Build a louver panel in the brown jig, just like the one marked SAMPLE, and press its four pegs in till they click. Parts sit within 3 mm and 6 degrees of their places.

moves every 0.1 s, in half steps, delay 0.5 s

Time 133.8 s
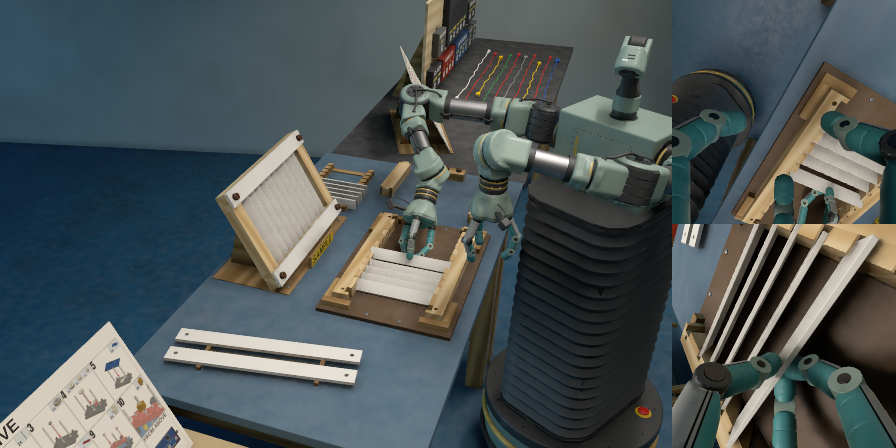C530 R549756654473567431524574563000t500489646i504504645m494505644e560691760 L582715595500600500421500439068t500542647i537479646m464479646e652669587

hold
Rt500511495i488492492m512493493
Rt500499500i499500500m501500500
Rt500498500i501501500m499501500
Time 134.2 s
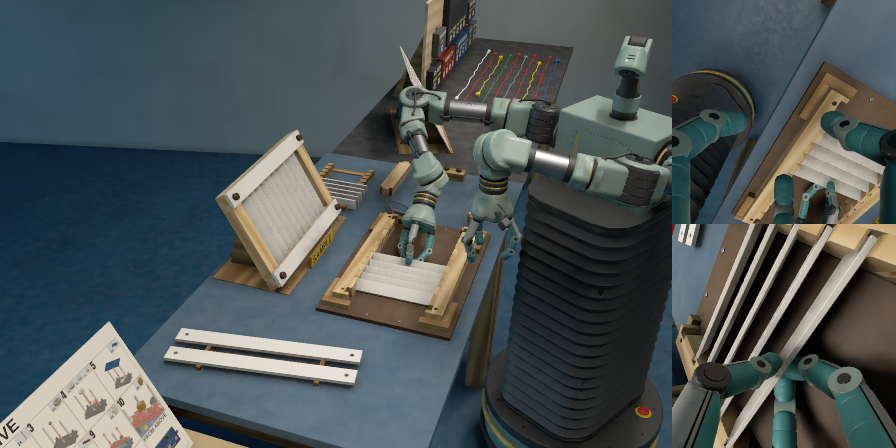C530 R548759652473567431524574563000t500489646i504504645m494504644e559692758 L582715595500600500421500439068t500542647i537479646m464479646e652669587

Rt500498499i502501499m498501499
Rt500497499i503501499m497501499
Rt500496500i506503500m496502500
Rt500496500i507503500m495502501
Rt500499500i506502501m496502502
R508488508m497501502
R512474523i502500501m498501501e508496527
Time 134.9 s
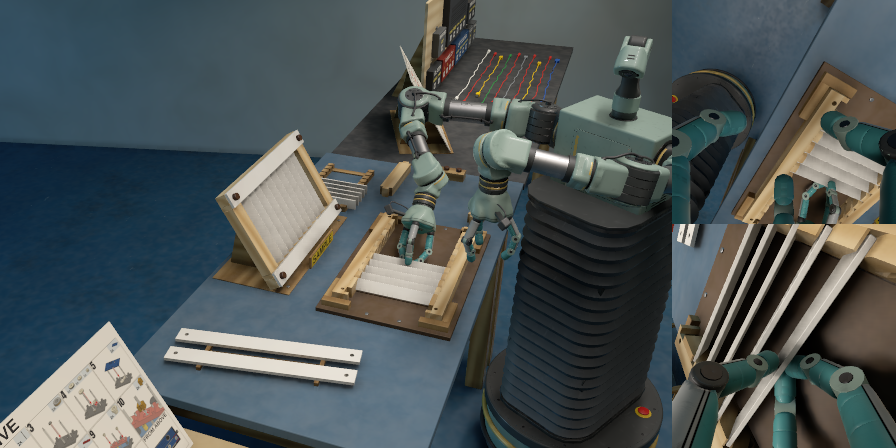C530 R548759652473567431524574563005t500486647i506506646m492506645e559693758 L582715595500600500421500439068t500542647i537479646m464479646e652669587

R516454533e513488541
R514436532m499500500e514478541
R508432532502506501500e513474534
R499448532505518498500
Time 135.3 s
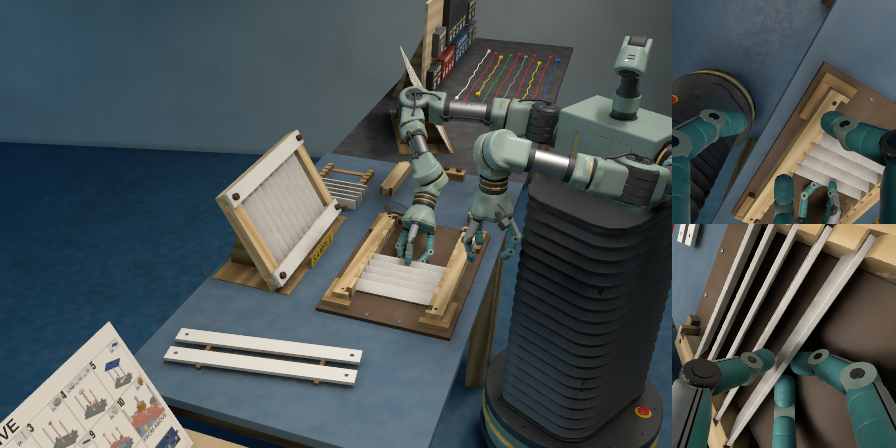C530 R548759652473567431524574563016t500483646i513508646m487508646e559692758 L582715595500600500421500439068t500542647i537479646m464479646e652669587

R492466538508528497500
R484478545509538495500
R479484552511544494500
R476488555511548494500
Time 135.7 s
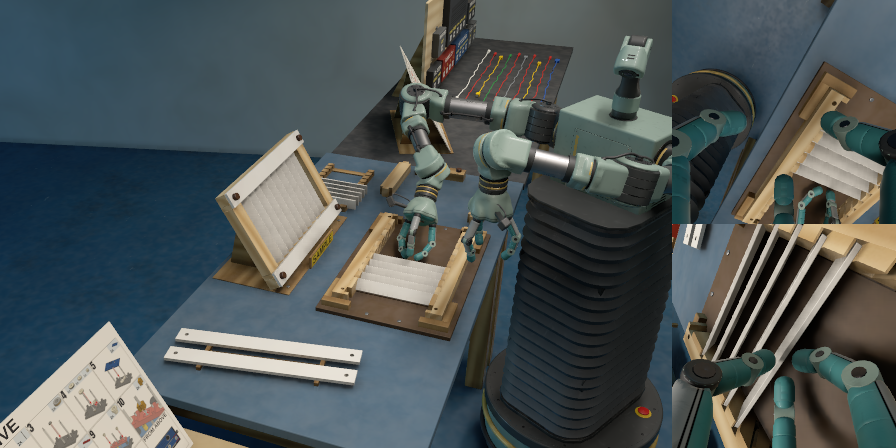C530 R549753656473567431524574563017t500483646i514508647m486509646e561691763 L582714595500600500421500439068t500542647i537479646m464479646e652669587

R477490557512550492500
R475490557510550491500
R476490555510550491500e500480491
R475490557509550491500e501480494
